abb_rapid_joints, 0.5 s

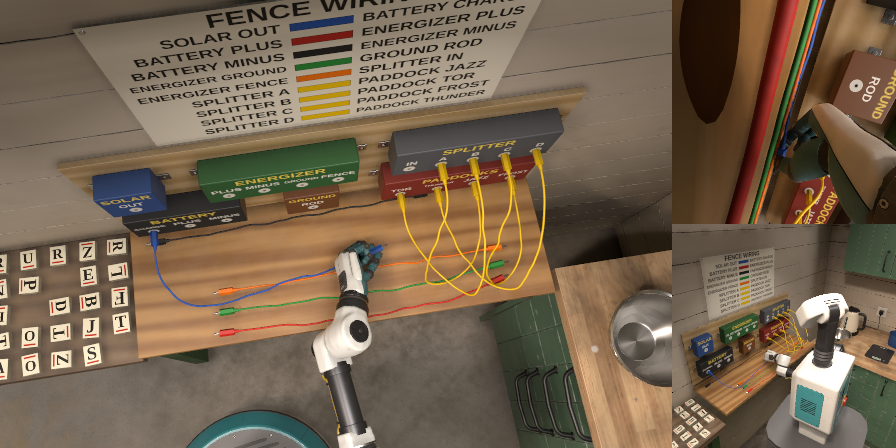R joints 0 27 87 -25 -30 -15, 504 -502 10, 36 -81 -46, 92 40 2, 0, tips 14 37 124, 15 60 127, 7 44 72, -10 40 64, -21 39 58. Torso joints 428. Base. Camera 244 -340 1293, 26 -8 -96, -29 -96 0
MoveAbsJ [-0.4,27.0,87.4,-24.5,-30.0,-15.0], vmax, fine, tool0;
g_MoveTo 0.1;
Set_thumb [13.9,36.6,124.2];
Set_index [15.3,59.7,126.6];
Set_middle [6.6,43.7,72.4];
Set_ring [-9.8,40.4,64.4];
Set_little [-21.0,39.0,58.1];
Set_torso [428.5];
Set_base [0.0,0.0,0.0];

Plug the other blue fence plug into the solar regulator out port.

MoveAbsJ [-0.5,27.0,87.0,-24.0,-30.2,-15.3], vmax, fine, tool0;
g_MoveTo 0.0;
Set_thumb [17.0,56.8,116.7];
Set_index [19.3,36.2,117.0];
Set_middle [6.6,43.8,66.8];
Set_ring [-9.7,40.1,58.9];
Set_little [-19.9,39.0,54.4];
